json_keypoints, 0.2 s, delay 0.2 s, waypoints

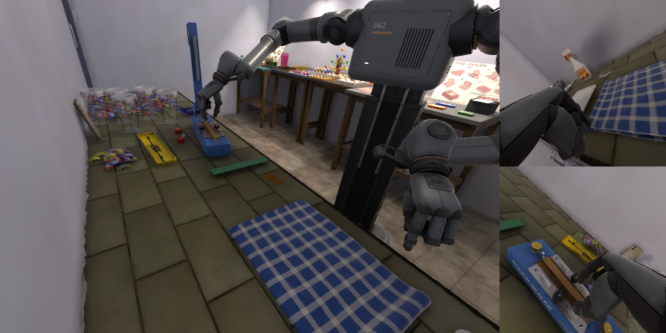R 485 -508 104, 0 0 -100, 99 -17 0, 18, tips 13 23 123, 26 71 125, 6 44 68, -13 41 60. L 599 254 72, 31 15 -94, -85 -40 -34, 0, tips 24 -44 81, 24 -47 124, 6 -44 75, -13 -41 67. Base. Camera 1031 229 395, -64 -59 -50, -69 72 4
{"right": {"points": [484.7, -507.9, 224.0, 466.2, -505.1, 104.0, 503.3, -511.6, 104.0], "thumb": [12.9, 23.0, 122.6], "index": [25.7, 70.8, 124.6], "middle": [5.6, 43.5, 68.2], "ring": [-13.3, 40.6, 60.3]}, "left": {"points": [562.0, 235.5, 184.9, 590.2, 249.6, 68.6, 607.2, 257.5, 75.5], "thumb": [23.7, -43.6, 80.8], "index": [23.5, -47.4, 123.9], "middle": [5.6, -44.1, 74.8], "ring": [-13.1, -40.7, 66.7]}, "base": [0.0, 0.0, 0.000]}

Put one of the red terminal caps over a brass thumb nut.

{"right": {"points": [532.9, -594.9, 201.6, 510.1, -589.2, 81.9, 545.8, -615.3, 82.0], "thumb": [16.5, 17.6, 123.3], "index": [26.5, 74.2, 125.3], "middle": [5.6, 43.5, 74.2], "ring": [-13.3, 40.6, 66.3]}, "left": {"points": [562.4, 235.1, 184.0, 590.6, 249.3, 67.8, 607.7, 257.3, 74.7], "thumb": [23.7, -44.0, 80.9], "index": [23.3, -46.8, 123.9], "middle": [5.6, -43.9, 75.4], "ring": [-13.5, -40.7, 66.6]}, "base": [0.0, 0.0, 0.001]}
